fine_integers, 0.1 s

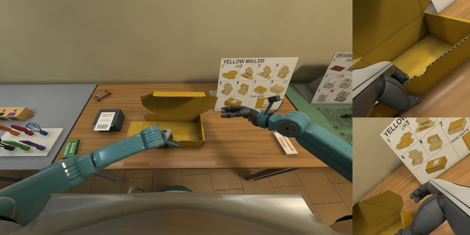R 450 -218 173, 20 92 -32, 77 -36 -53, 84, tips 15 -3 124, 21 96 126, 4 96 125. L 360 30 15, -22 -17 -96, -98 4 22, 0, tips 17 -36 124, 22 -49 123, 5 -49 122. Base. Head 0 55. Camera 124 -1 593, 58 0 -82, 0 -100 0
44977,-21829,17334,-18431,-7307,-7927,8360,1476,-257,12450,2108,9603,12581,391,9603,12540,36013,3042,1507,20025,-20466,-486,0,1684,-3594,12373,2152,-4868,12296,464,-4879,12190,0,0,0,-12,9560

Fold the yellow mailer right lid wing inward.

48656,-21143,17397,-18553,-7651,-7837,8365,1504,-224,12448,2103,9598,12584,395,9625,12540,35876,3455,336,20056,-20332,-743,0,1720,-5396,11697,2047,-4194,11982,460,-4829,12261,-5,-4,-1,-16,9560
